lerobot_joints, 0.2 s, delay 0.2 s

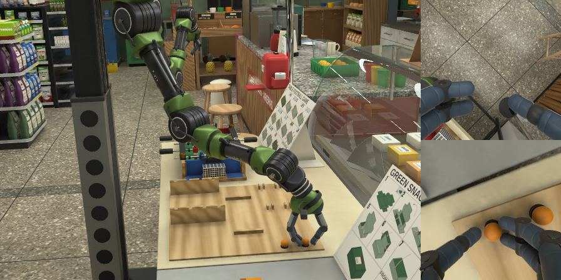R joints 45 27 58 24 -52 141, 539 -621 826, 1 0 -100, -97 26 -1, 21, tips 0 -20 145, 12 18 146, -12 18 147. L joints 65 27 121 2 -103 150, 266 705 1169, -22 26 -94, 76 65 0, 36, tips 0 27 129, 12 -26 130, -12 -26 131. Torso joints 688. Base. Camera 190 -1918 1559, 6 95 -31, 100 -8 -4
{"right_j1.pos": 44.6, "right_j2.pos": 27.3, "right_j3.pos": 58.2, "right_j4.pos": 24.3, "right_j5.pos": -51.5, "right_j6.pos": 141.1, "right_grip.pos": 17, "right_thumb_x.pos": 0.0, "right_thumb_y.pos": -20.1, "right_thumb_z.pos": 145.1, "right_index_x.pos": 11.5, "right_index_y.pos": 18.0, "right_index_z.pos": 146.5, "right_middle_x.pos": -11.5, "right_middle_y.pos": 17.8, "right_middle_z.pos": 146.6, "left_j1.pos": 64.9, "left_j2.pos": 26.7, "left_j3.pos": 120.6, "left_j4.pos": 1.8, "left_j5.pos": -103.2, "left_j6.pos": 149.6, "left_grip.pos": 29, "left_thumb_x.pos": 0.0, "left_thumb_y.pos": 27.4, "left_thumb_z.pos": 129.2, "left_index_x.pos": 11.5, "left_index_y.pos": -25.8, "left_index_z.pos": 130.4, "left_middle_x.pos": -11.5, "left_middle_y.pos": -25.8, "left_middle_z.pos": 130.7, "t1.pos": 687.5, "forward.pos": 0.0, "left.pos": 0.0, "turn_left.pos": 0.0}

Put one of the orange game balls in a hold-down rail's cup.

{"right_j1.pos": 44.6, "right_j2.pos": 27.3, "right_j3.pos": 58.2, "right_j4.pos": 24.3, "right_j5.pos": -51.5, "right_j6.pos": 141.1, "right_grip.pos": 10, "right_thumb_x.pos": 0.0, "right_thumb_y.pos": -14.9, "right_thumb_z.pos": 145.1, "right_index_x.pos": 11.5, "right_index_y.pos": 16.1, "right_index_z.pos": 146.7, "right_middle_x.pos": -11.5, "right_middle_y.pos": 12.5, "right_middle_z.pos": 146.8, "left_j1.pos": 64.9, "left_j2.pos": 26.7, "left_j3.pos": 120.6, "left_j4.pos": 1.8, "left_j5.pos": -103.2, "left_j6.pos": 149.6, "left_grip.pos": 28, "left_thumb_x.pos": 0.0, "left_thumb_y.pos": 27.5, "left_thumb_z.pos": 129.1, "left_index_x.pos": 11.5, "left_index_y.pos": -25.9, "left_index_z.pos": 130.3, "left_middle_x.pos": -11.5, "left_middle_y.pos": -25.8, "left_middle_z.pos": 130.0, "t1.pos": 687.5, "forward.pos": -0.2, "left.pos": 0.0, "turn_left.pos": 0.0}
